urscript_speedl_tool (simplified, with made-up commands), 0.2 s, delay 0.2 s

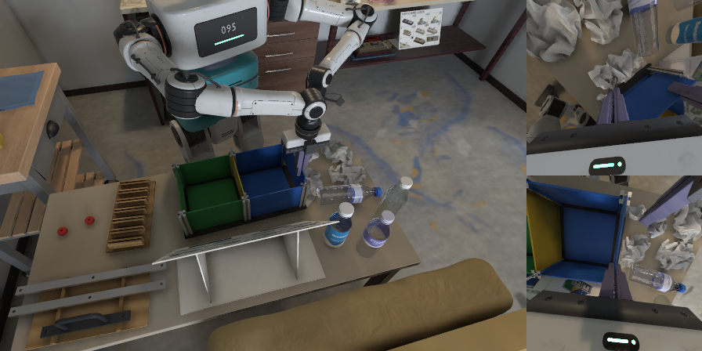R 122 714 582, -1 100 -1, 96 1 28, 3. L 146 765 716, -15 90 -41, -6 -42 -91, 2. Base. Camera 1616, 1 79 62, 100 -1 0

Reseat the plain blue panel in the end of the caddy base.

right: speedl(in_tool([0.000, 0.000, -0.027, 0.00, 0.00, 0.00]), a=5)
right: rq_move(255)
left: speedl(in_tool([0.000, 0.000, 0.000, 0.00, 0.00, 0.00]), a=5)
left: rq_move(255)
set_base([0.000, 0.000, 0.00])
